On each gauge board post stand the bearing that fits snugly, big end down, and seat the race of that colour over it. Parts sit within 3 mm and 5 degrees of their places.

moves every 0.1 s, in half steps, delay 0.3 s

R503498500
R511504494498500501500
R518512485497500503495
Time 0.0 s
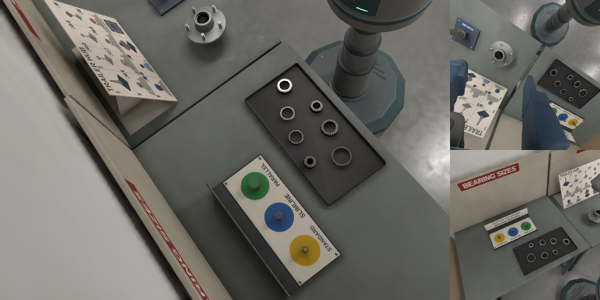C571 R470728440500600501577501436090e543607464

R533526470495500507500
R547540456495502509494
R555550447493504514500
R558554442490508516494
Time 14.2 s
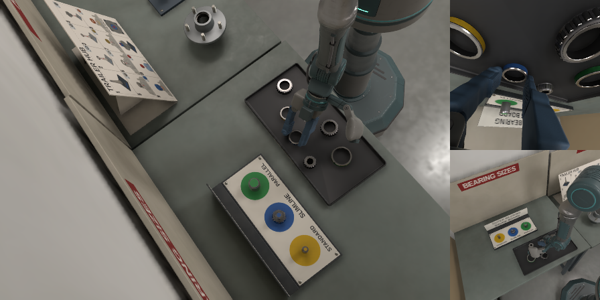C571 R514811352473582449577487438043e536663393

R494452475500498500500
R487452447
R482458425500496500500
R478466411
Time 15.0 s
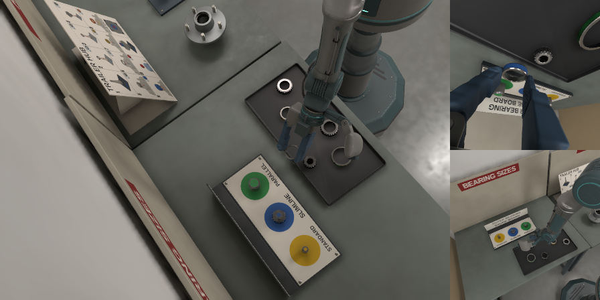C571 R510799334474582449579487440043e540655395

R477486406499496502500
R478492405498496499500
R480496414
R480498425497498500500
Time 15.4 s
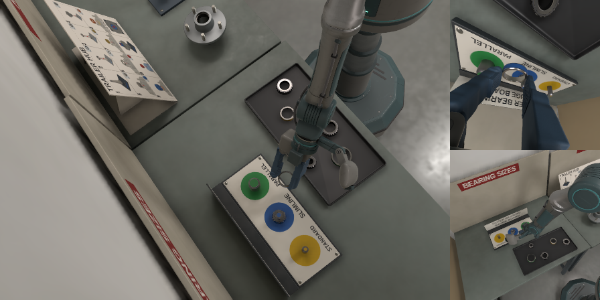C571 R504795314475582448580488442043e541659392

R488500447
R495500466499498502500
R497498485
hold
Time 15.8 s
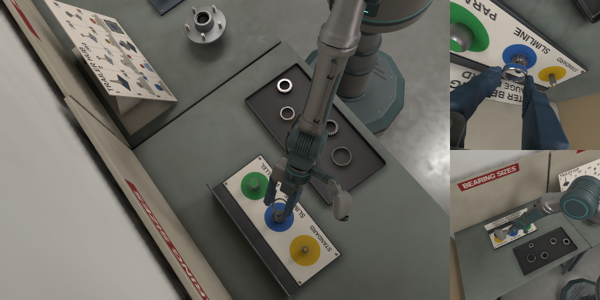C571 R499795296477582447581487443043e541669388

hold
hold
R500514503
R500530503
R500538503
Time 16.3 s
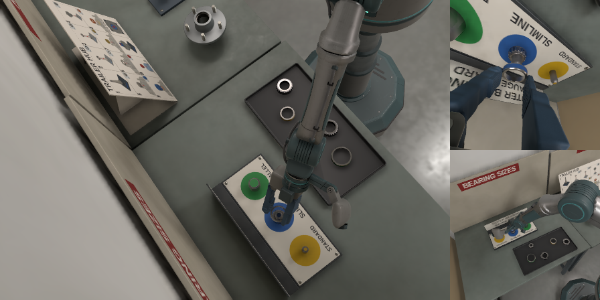C571 R499796292477581447582487444043e541673387

R500534503
R500526503
R502520504
R502514504
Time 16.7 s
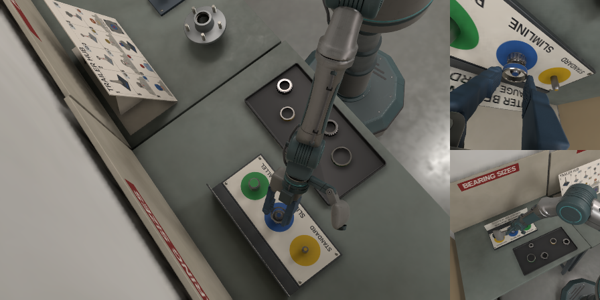C571 R499800293477582447582487444043e540677386

R502510504500500500510
R502504501500500500509
hold
hold
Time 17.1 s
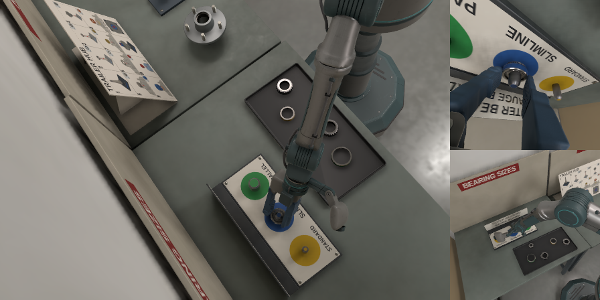C571 R499807293477582447582487444043e540682385

hold
R500496503
R502496501
hold
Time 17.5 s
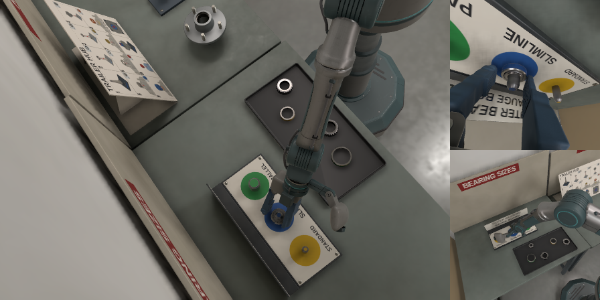C571 R499808292477582447582487444052e540683385

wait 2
R500478503
R502458504
R511438518
R522432535
R535446557500498500500
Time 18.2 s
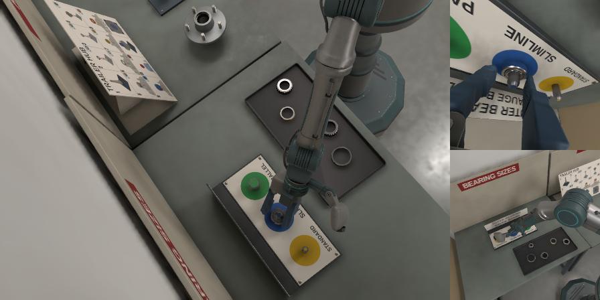C571 R499805292477582447582487444052e540682385

R546470578501498498503
R554490590503500497500
R558496594501502496500
R558502597
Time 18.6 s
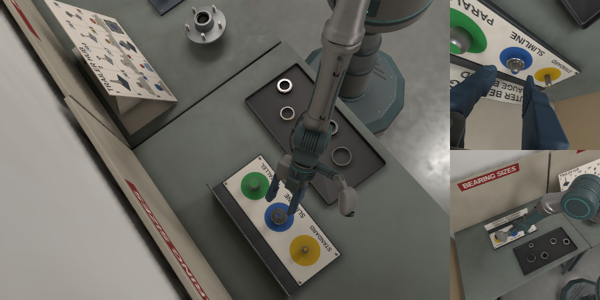C571 R504794301477581446582487445052e542667389

R559506598501502496500
R559508597
R560508597501502496503
R560506598501500496500
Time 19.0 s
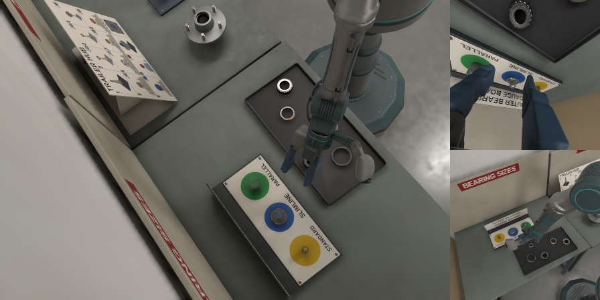C571 R517794320479582447582485444055e546655393

R558506597502500497504
R554508593502500497500
R552512586502498497500
R539516567
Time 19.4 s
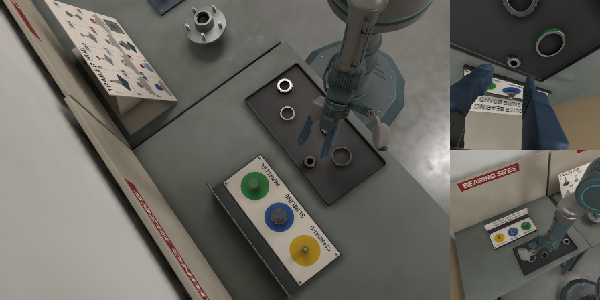C571 R530795341481583447581483444059e549649395

R525518543
R511514522
R504504508
hold
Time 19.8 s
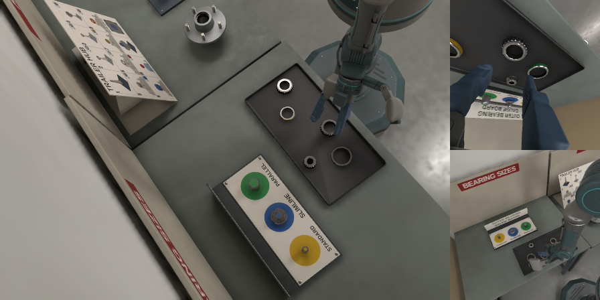C571 R539798356483584448581482444059e552649394

hold
R499510504
R497522503
R497530503
R497532503
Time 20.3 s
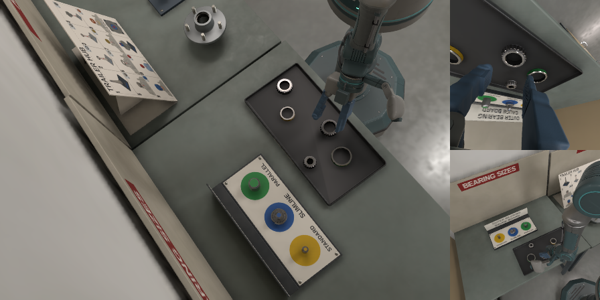C571 R540800358483584448581482444059e552650393

R498528506
R499522504
R499514504
R500508503500502500500
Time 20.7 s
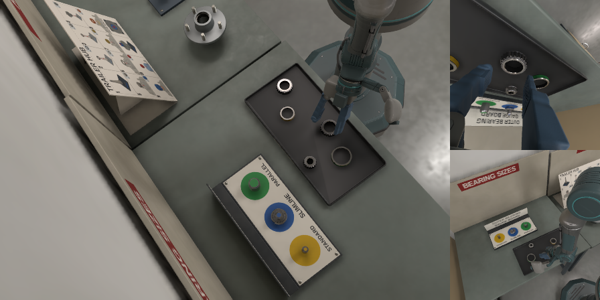C571 R540806358483584448581482444059e551657390

R499504504
R499502502500500500477
hold
hold
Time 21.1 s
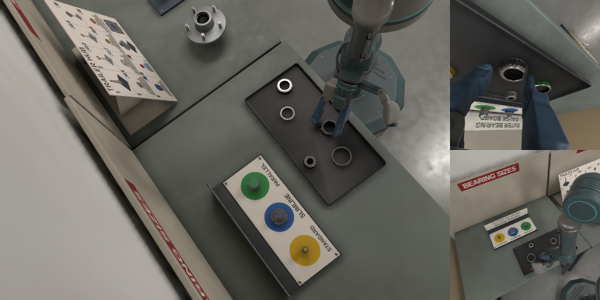C571 R540809358483584448581482444059e550660388

hold
hold
hold
hold
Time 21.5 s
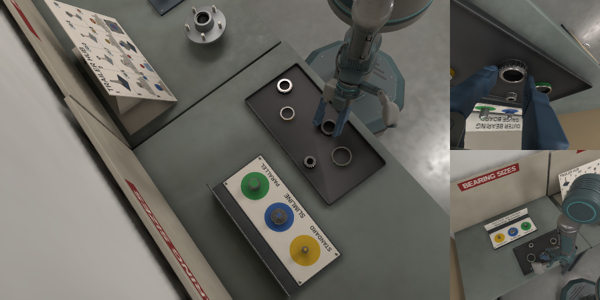C571 R540810358483584448581482444050e550661388

hold
R500480503
R496464502
R477454487500504500500
R452454467498508499500
R433462453498510499500
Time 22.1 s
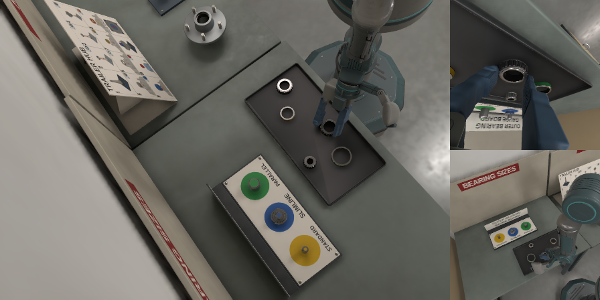C571 R540810358483584448581482444049e550660388

R422474447500512500500
R420478444500512500500
R421478442499510502500
R421478442499510502500
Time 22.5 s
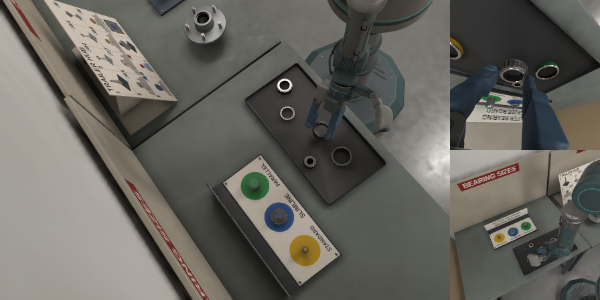C571 R533801353481584448578481441049e547652394

R420480443499510502500
R420480443500508500500
R420482443500506500500
R420486442497506501500
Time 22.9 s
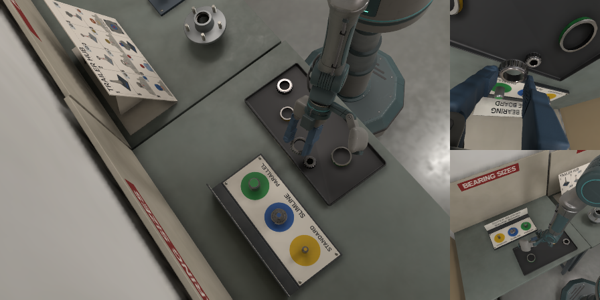C571 R513797339476584451573482434049e541652396

R420492443497508501500
R426496448
R435498455499504502500
R451500467499504502500
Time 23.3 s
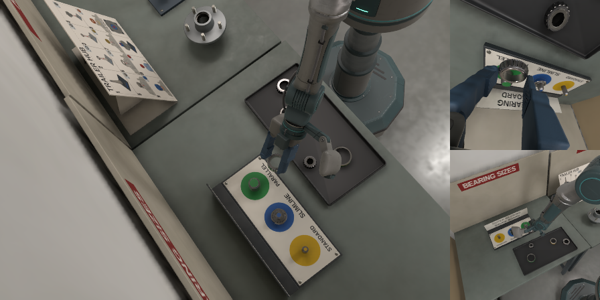C571 R496794326474584452569482430049e536656397

R470500479
R487500494
R497496501
R501496503498502499500
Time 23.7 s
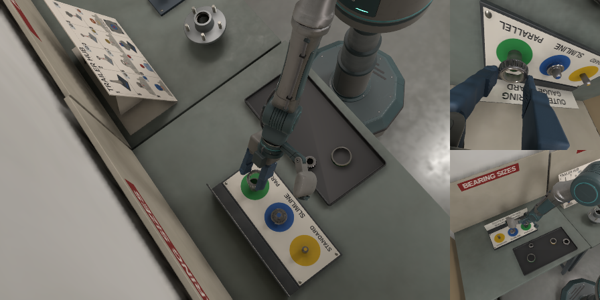C571 R482795316472584453566482427049e531664396

hold
R501498503500500500500
R501498503
R504506502
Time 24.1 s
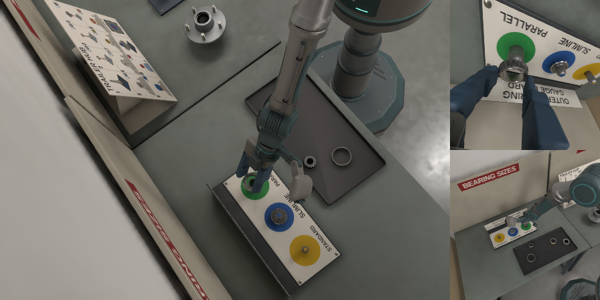C571 R480795315471583453566482427049e530665395

R504516502
R504524502
R502524501
R501524503
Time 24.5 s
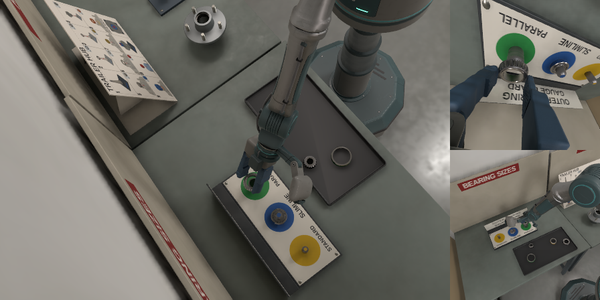C571 R480796315472584453566482427049e530666395

R499524502
R500530500
R502540501
R502546501
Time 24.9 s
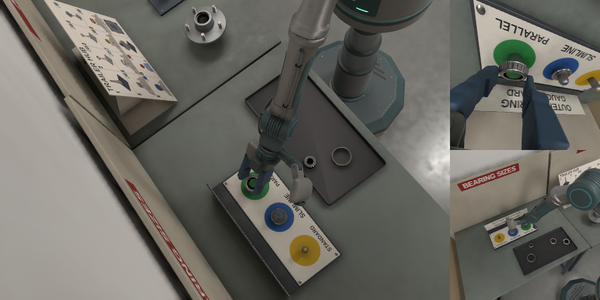C571 R481801315471583453566482427048e529670394

R502550501501498498511
R502550501501498498500
hold
hold
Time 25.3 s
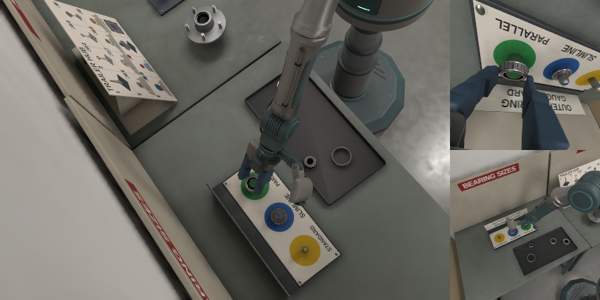C571 R480801315470583453566482427048e529672393

hold
R506494507
R505494504
R504494502
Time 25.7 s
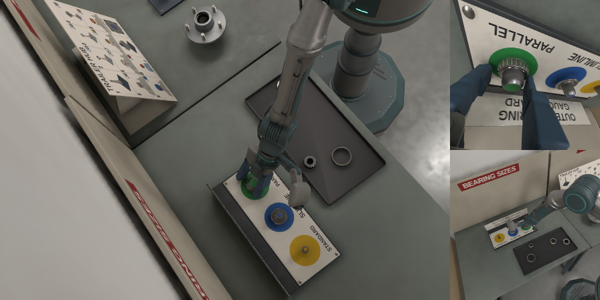C571 R480808314472584453566482427059e528676392

hold
hold
hold
hold
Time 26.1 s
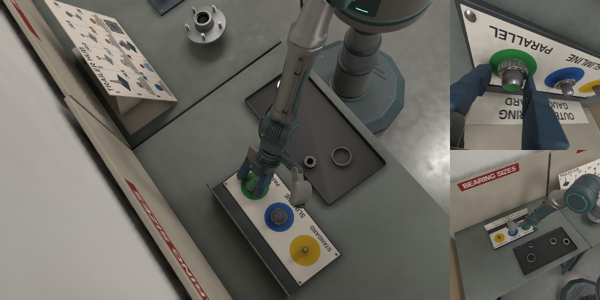C571 R481807314472584453566481427059e529675392

hold
hold
R502498501
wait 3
R501480503
R503460503
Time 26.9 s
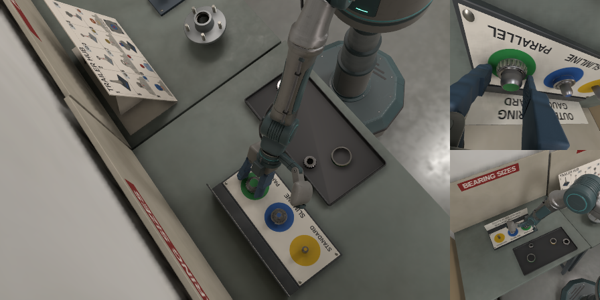C571 R481808314472584453566482427059e529676392

R515438507500498500500
R532430512500496500500
R561444520499492502500
R588470529501488503500
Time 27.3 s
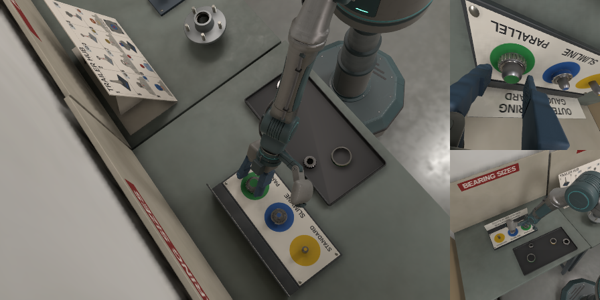C571 R481803314472584453566482427059e529672393

R602492533501486503500
R603500533501484503503
R601506533501482503500
R600508533501482503504
